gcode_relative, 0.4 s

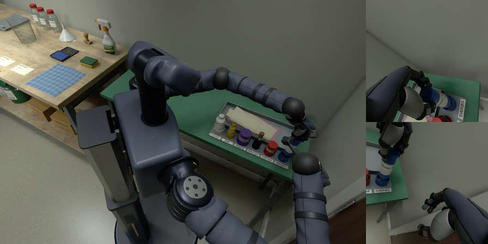R 509 -264 148, 0 0 -100, 100 -9 0, 32, tips 15 23 124, 24 70 125, 7 71 125, -10 40 66, -22 39 60. L 622 -105 152, 0 0 -100, -100 9 0, 31, tips 15 -25 124, 24 -70 125, 6 -70 125, -10 -43 56, -22 -42 51. Base. Camera -46 -420 867, 27 60 -75, 93 -37 3

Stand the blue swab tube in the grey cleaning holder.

T1 G91 G1 X0.0 Y0.0 Z0.0 A0.0 B0.0 C0.0 S32.4
T2 G91 G1 X-0.2 Y0.1 Z-11.1 A0.0 B0.0 C0.0 S15.6
